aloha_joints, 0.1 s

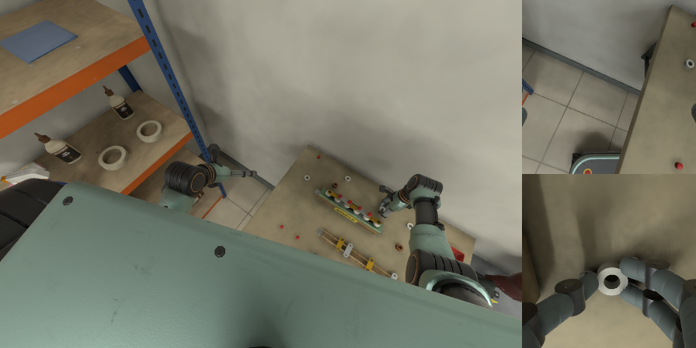R joints 22 18 51 18 -75 8, 501 -410 877, 0 0 -100, 94 -35 0, 15, tips 0 -16 146, 12 17 147, -12 16 147. L joints -28 4 138 12 -72 96, 393 204 1095, 60 -17 -78, -2 -98 20, 126, tips 0 75 145, 12 -74 147, -12 -74 147. Torso joints 945. Base. Camera 113 18 1687, 44 13 -89, 29 -96 0
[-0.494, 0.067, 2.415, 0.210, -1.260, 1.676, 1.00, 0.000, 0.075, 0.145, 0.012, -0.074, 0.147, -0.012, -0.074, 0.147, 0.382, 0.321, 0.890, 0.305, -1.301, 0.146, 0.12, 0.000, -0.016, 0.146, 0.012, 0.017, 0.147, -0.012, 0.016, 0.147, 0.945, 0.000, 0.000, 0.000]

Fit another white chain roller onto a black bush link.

[-0.494, 0.066, 2.415, 0.209, -1.260, 1.675, 1.00, 0.000, 0.075, 0.145, 0.012, -0.074, 0.147, -0.012, -0.074, 0.147, 0.375, 0.324, 0.913, 0.307, -1.317, 0.151, 0.00, 0.000, -0.008, 0.143, 0.012, 0.012, 0.145, -0.012, 0.010, 0.145, 0.945, 0.000, 0.000, 0.000]
